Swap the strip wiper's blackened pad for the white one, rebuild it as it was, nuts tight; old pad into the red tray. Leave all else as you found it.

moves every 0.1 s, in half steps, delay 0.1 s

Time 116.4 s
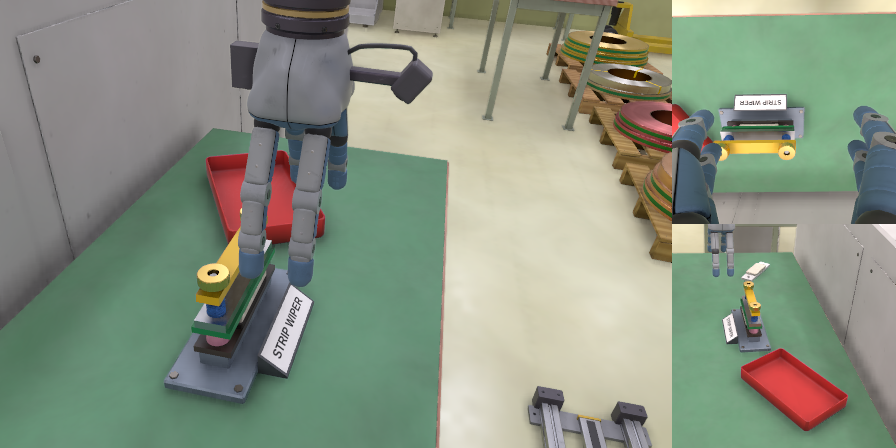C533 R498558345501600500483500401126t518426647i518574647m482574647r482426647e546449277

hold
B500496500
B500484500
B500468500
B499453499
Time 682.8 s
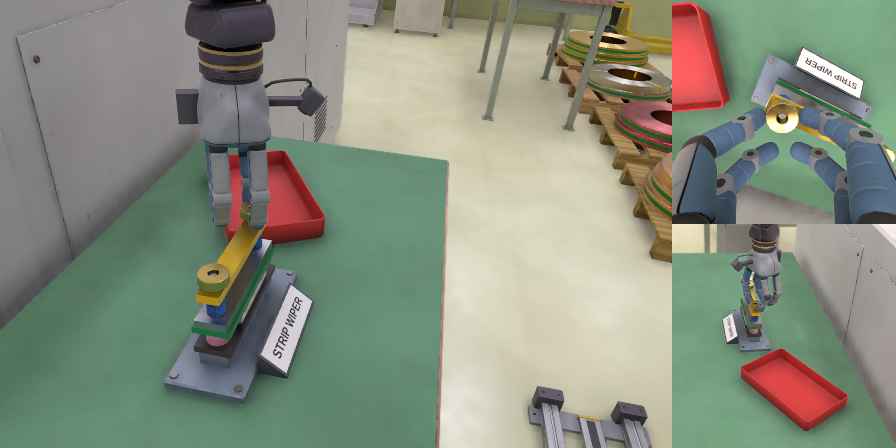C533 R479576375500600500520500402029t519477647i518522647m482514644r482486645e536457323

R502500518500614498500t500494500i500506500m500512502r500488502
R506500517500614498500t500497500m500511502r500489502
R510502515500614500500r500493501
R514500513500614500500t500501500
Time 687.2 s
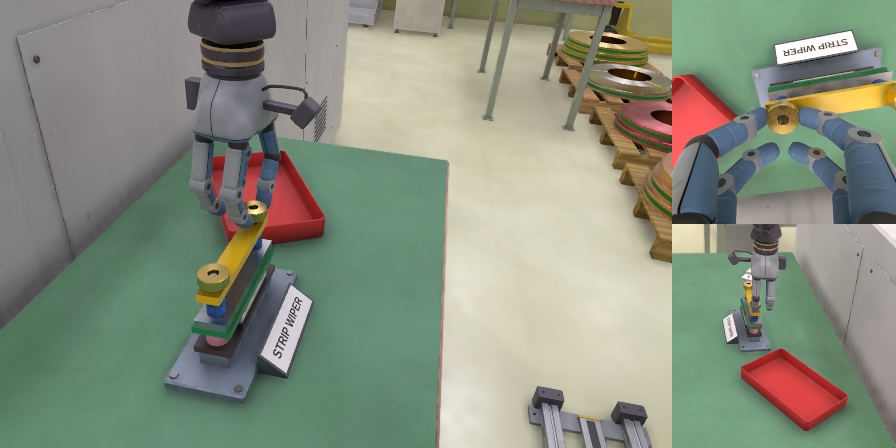C533 R479576377500600500478500403025t519479647i518520647m482512644r482487644e535458325

R500500482500384500500t499510496i501489496m500496498r500504498
R502500484500404500500t500511496i501488496m500495498r500505498
R505500487502430500500t500507497i501493497m500501500r500499500
R505500493500460500500t500508498i501491498m500501501r500499501
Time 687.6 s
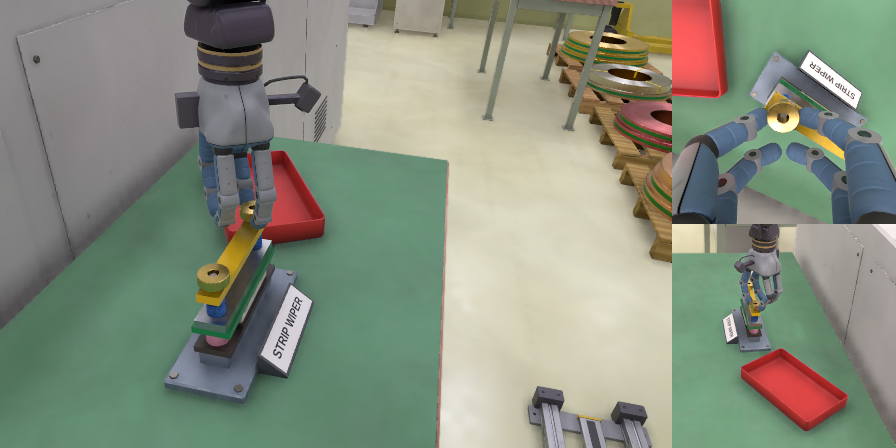C533 R479576374500600500552500415025t519480647i518520646m482509643r482490643e536457322

Rt499509497i501490497m500501500r500499500
Rt499513496i501487496m500496499r500504499
Rt499512496i501487496
R500500500500502500500t500509497i501491497m500498499r500502499
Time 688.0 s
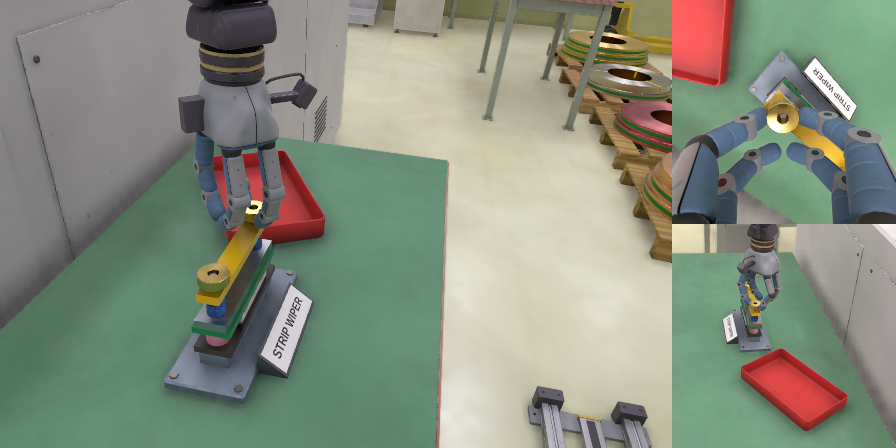C533 R480576373500600500558500419024t519480647i518520646m482508643r482491643e536457322

R500500500500506500500t500503499i500497499m500501500r500499500
R498500502500514500500t500499500i500501500m500503501r500497501
R498500504500528500500t500499500m500504501r500496501
R497500506500546500500t500499500i500501500
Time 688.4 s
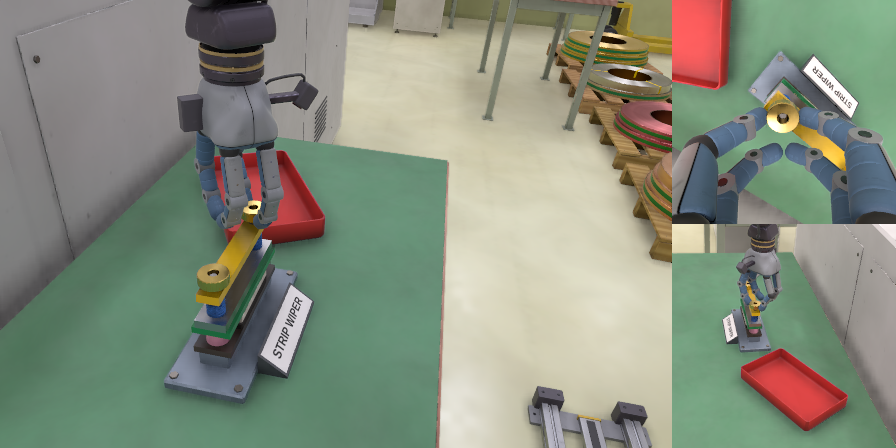C533 R479576373500600500553500415027t519478647i518521647m482509643r482490643e536457322

R497500510500574500500t500499500i500501500m500503501r500497501
R498500514500600500500t500497500i500503500m500504500r500496500
R500500516498612500500t500493499i500506499m500511501r500490501
R502500518498616500500i500506500m500513502r500488502
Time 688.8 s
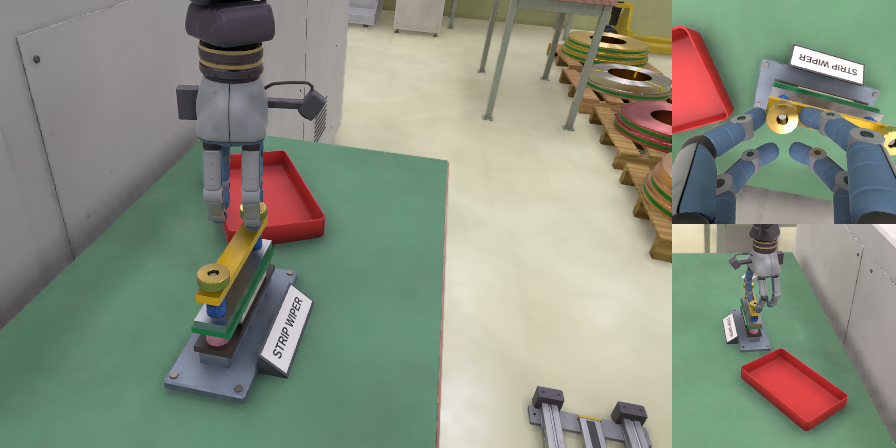C533 R479576376500600500499500400031t519476647i518523647m482513644r482486644e535458323

R506500517498616500500t500497499i500504500m500512502r500489502
R510500515500616498500m500508502r500492502
R514500513500616498500
R515502510500616500500m500503501
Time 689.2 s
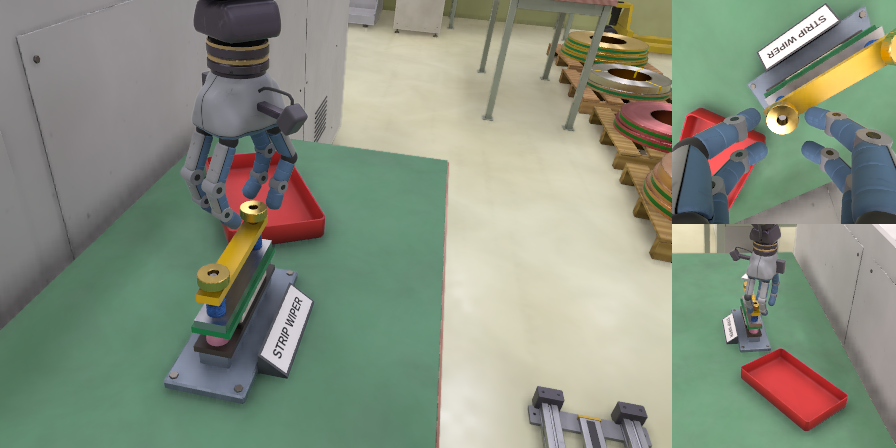C533 R481576379500600500421500439040t519471646i518528646m482526646r482474646e536458325

R517500506500616500500
R516500502498616500500r500499500
R516500500498616500500
R518500498500616500500
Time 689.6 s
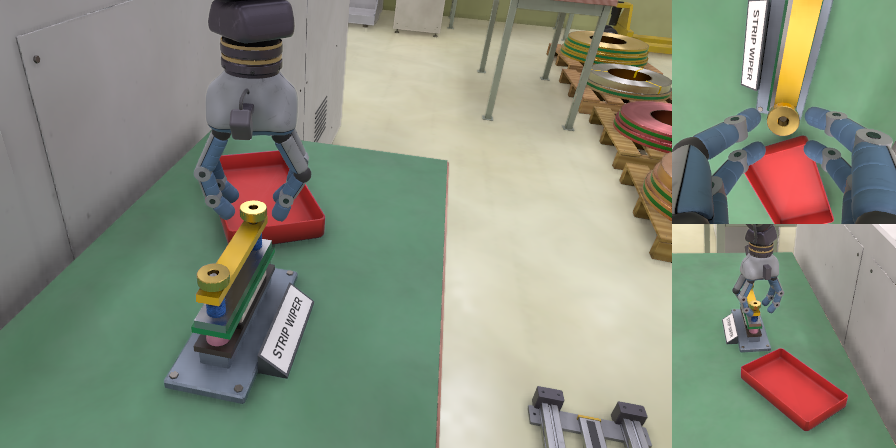C533 R484576380500600500401500516040t519471646i518528646m482528647r482472646e538458326

R515500494500616500500
R515500490498616500500
R511500487498616500500
R508500485500616500500
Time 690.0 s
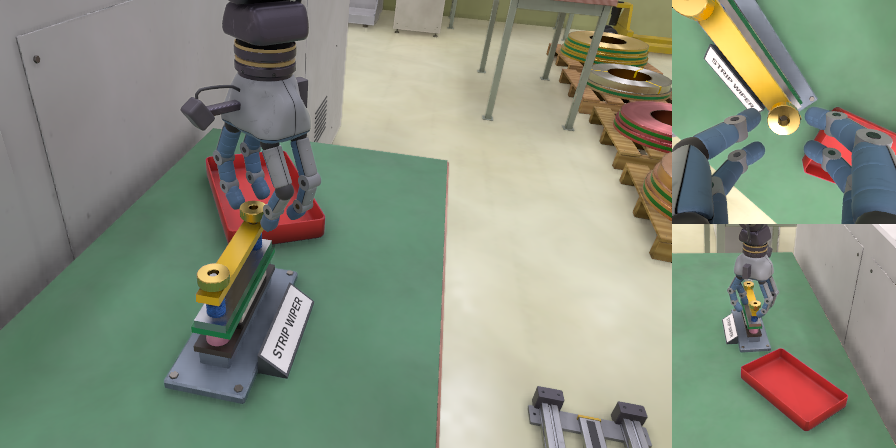C533 R487576378500600500444500583040t519471646i518528646m482528647r482472646e540456324

R506502483500616500500
R502500482498616500500
R498500482498616500500
R496500482498616498500
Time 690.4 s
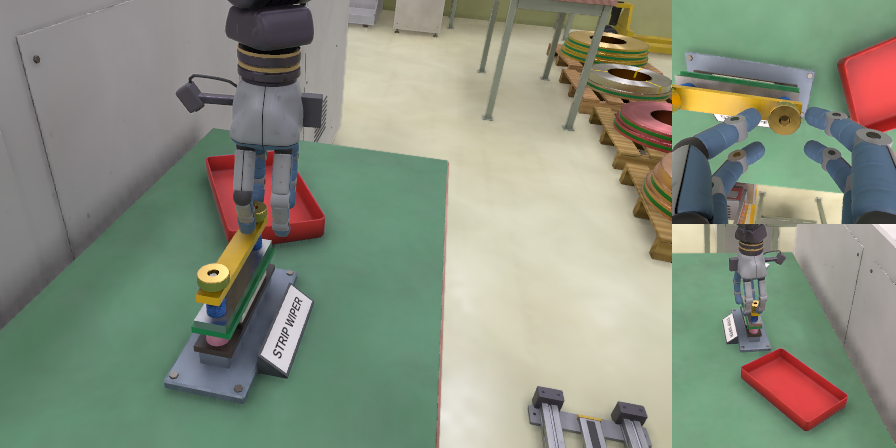C533 R487576375500600500522500598040t519471646i518528646m482528647r482472646e540455322

R492500485498616498500
R488500487500616500500
R487500489500616500500
R485500492500616500500
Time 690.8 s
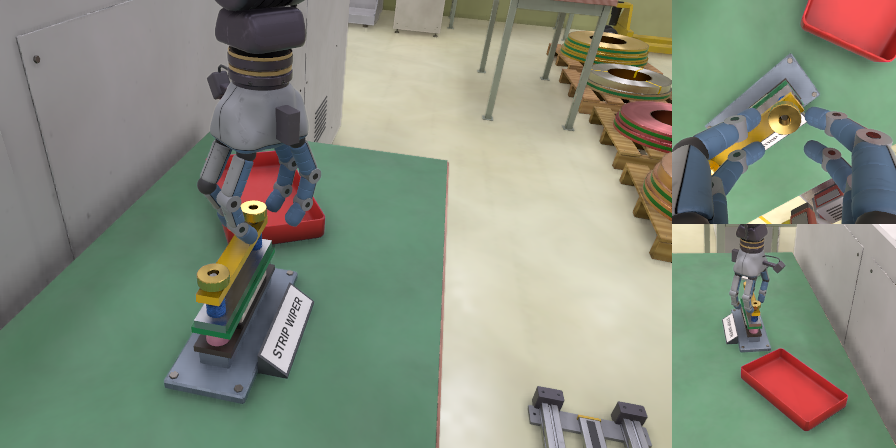C533 R486576372500600500586500552040t519471646i518528646m482528647r482472646e539455321

R483500496498616500500
R482500498498616500500
R482500502498616500500
R484500504500608500500
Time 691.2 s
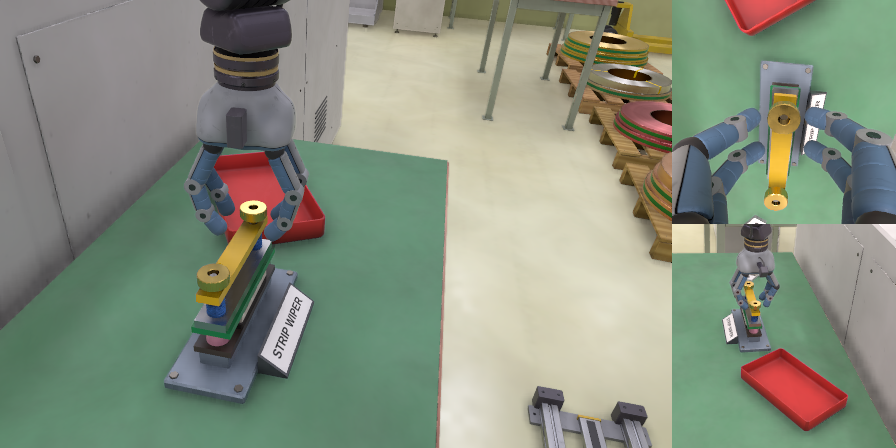C533 R482576372500600500596500473040t519471646i518528646m482528647r482472646e538456321

R490500503500570500500
R496502500500530500500
hold
hold
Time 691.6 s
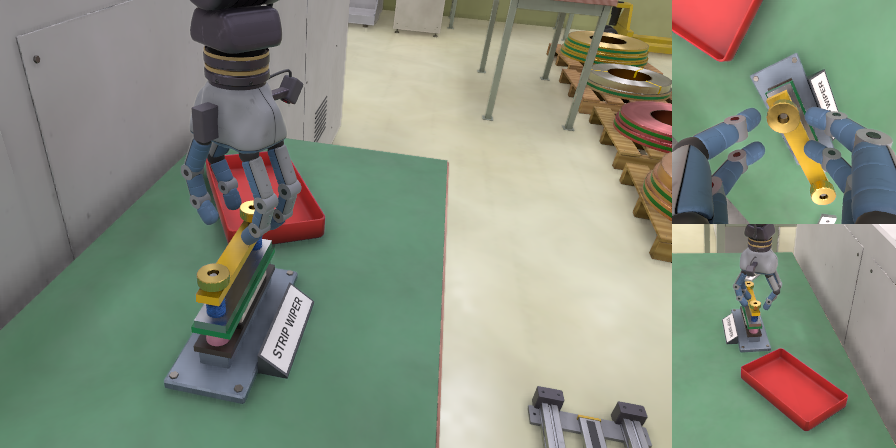C533 R481576372500600500583501444040t519471646i518528646m482528647r482472646e537456321

Ri500499500m500498500r500501500
Rt499504500i500495500m500495500r500505500
Rt499508500r500508500
Rt500510500i500495500m500495500r500505500
Rt500504500i500495500m500495500r500505500
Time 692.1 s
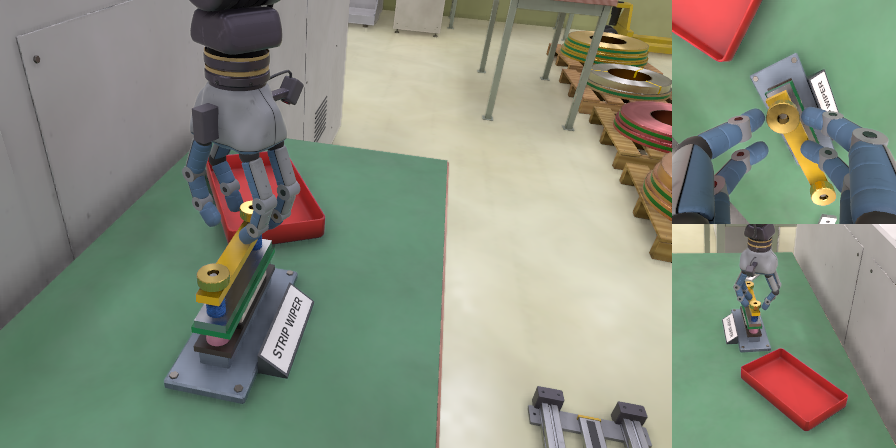C533 R481577372500600500583501444029t518478646i518523646m482523647r482478646e537456321

Rt500499500i500495500m500495500r500504500
Rt500502499i500497499m500497499r500503499
Rt500507498i500492497m500492497r500508497
Rt500512497i500486495m500487495r500513495
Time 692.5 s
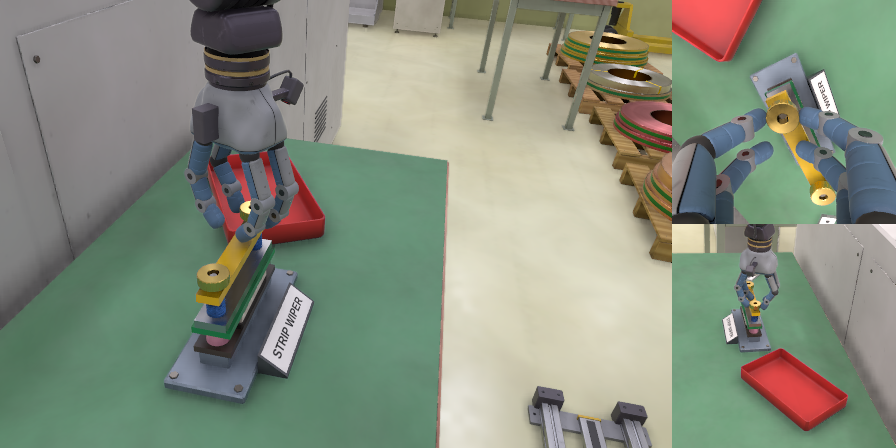C533 R481577372500600500583501444026t518479646i518521646m482518646r482482645e537456321

Rt500512496i500485494m500487495r500513495
R500498500500498500500t500512496i500484494r500510496
R502498500500490500500t500512496r500505498
R504498500500478500500r500503500
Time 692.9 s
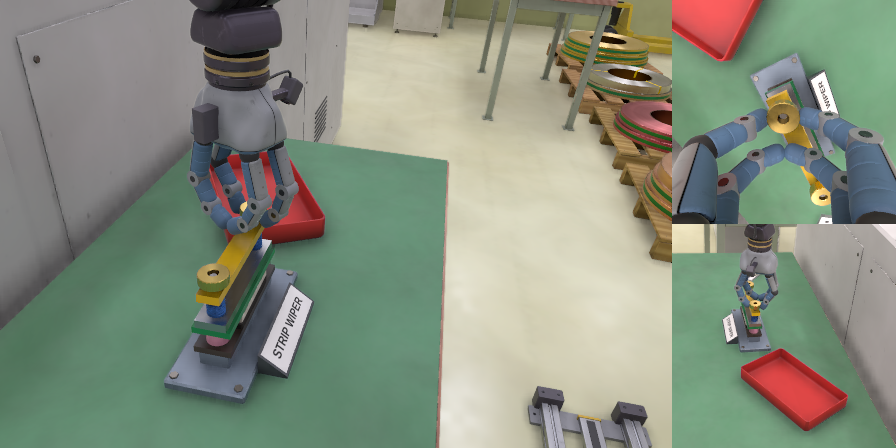C533 R481576372500600500584501445024t518480646i518520646m482507642r482493641e537456321

R506500497500458500500
R510500497500438500500
R514498496502414500500
R516498498502396500500
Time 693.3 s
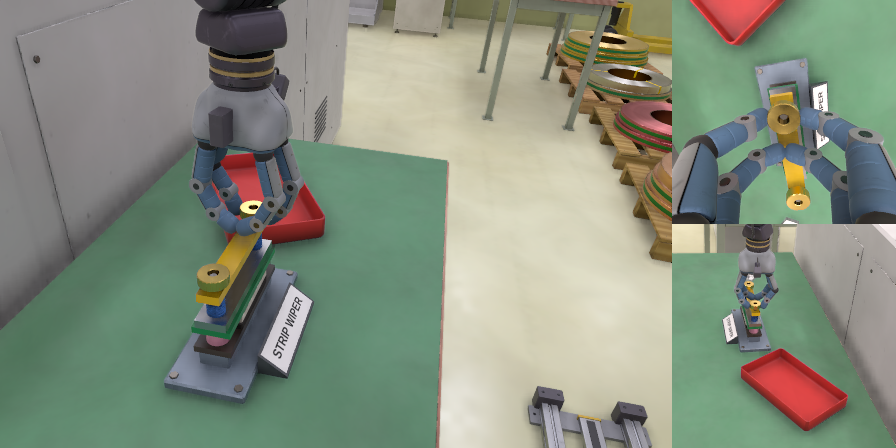C533 R483576372500600500599500485024t519480646i518520646m482507642r482494642e538455321

R516500502502384500500
R517500506500380500500t499510497i500487496m500500501r500500499
R515500508500380500500i500485495m500499500r500501499
R515500510500382500500t499511496
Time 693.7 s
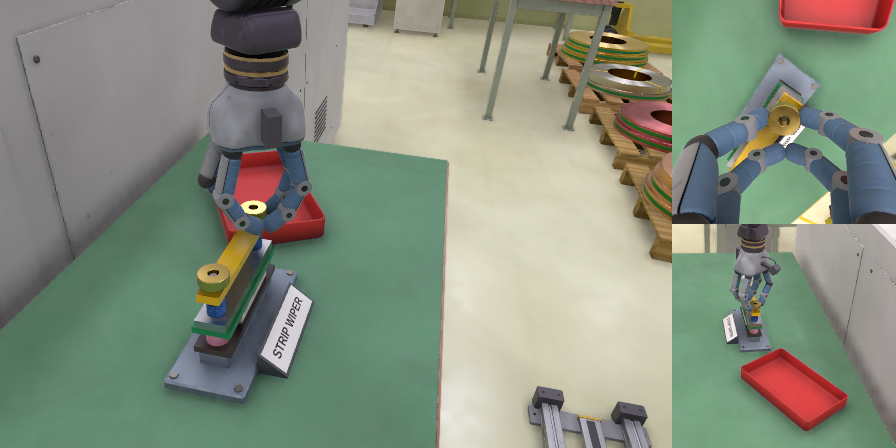C533 R486576372500600500579500561024t519481646i518521646m482508642r482493642e540455321

R510498515502382500500t500509497i500487496m500499500r500499500
R506500517502380500500i500486496r500500501
R504500518502380500500
R500500518500380500500t499508498i500488497m500502501r500499501
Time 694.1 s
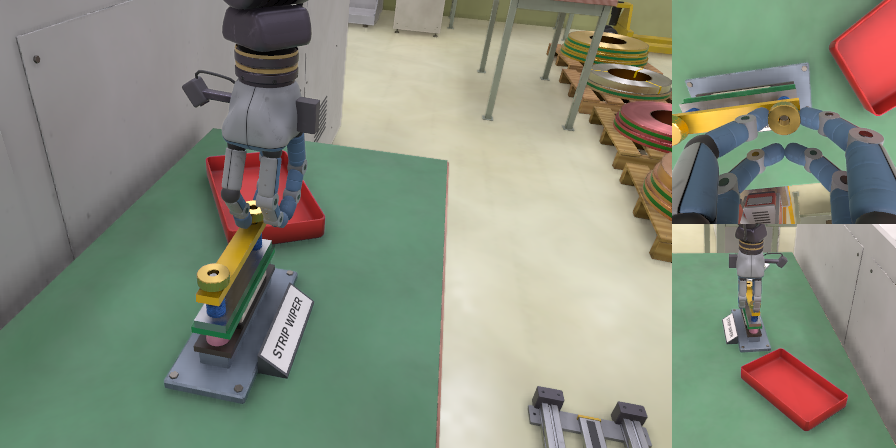C533 R487576376500600500508500600024t520481646i518520646m482508643r482493643e540455322

R500500516500382500500t499508497m500501500
R496500517500382500500t499507498i501490497m500502501r500498501
R491500513502380500500t499505498i501493498m500505501r500495501
R489500513502380500500i501493498
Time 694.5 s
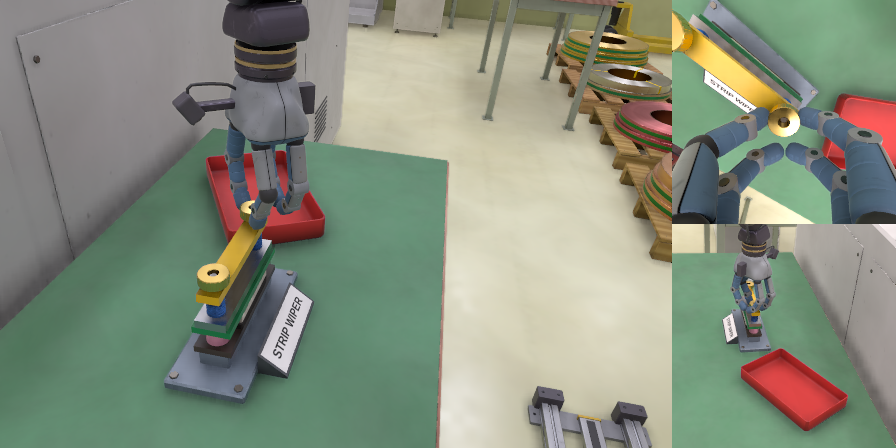C533 R486576379500600500432500574025t519480647i518521647m482510643r482491644e539456324

R485500510500380500500t499504498i501494498m500505501r500495501
R483500508500382500500t499505499i501492498m500501501r500499501
R482500502500382502500t500509497i501488496m500496499r500504499
R482500498502382502500t500507498i501491498m500498500r500502500
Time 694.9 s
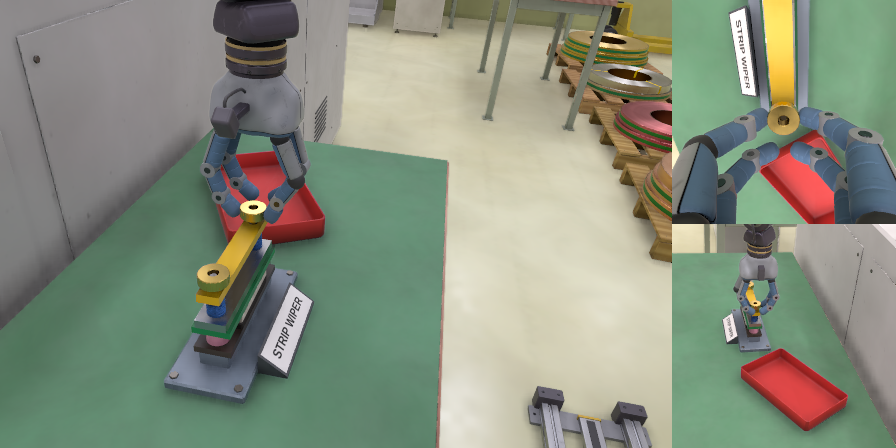C533 R483576380500600500400500500025t519480647i518520646m482513644r482488645e537458326

R482500498502380502500t500509497i501490497m500497499r500503499
R483500492502380500500t499507498i501492498m500501500r500499500
R485500490502382500500t499506498i501494498m500502500r500498500
R486500485502382500500t499507498i501493498m500501500r500499500
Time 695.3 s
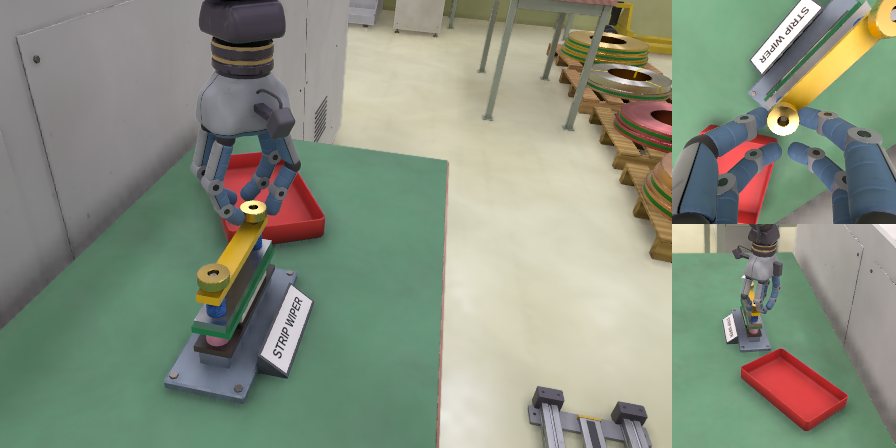C533 R480576379500600500432500426025t519479647i518520647m482512644r482489644e536458325

R490500485500382500500t499506498i501495498m500503501r500497501
R492498483500382500500t499508498i501493498m500500501r500501500
R500500482500382500500t499507498i501494498m500501500r500499500
R502500482500384502500i502492498m500499500r500501500
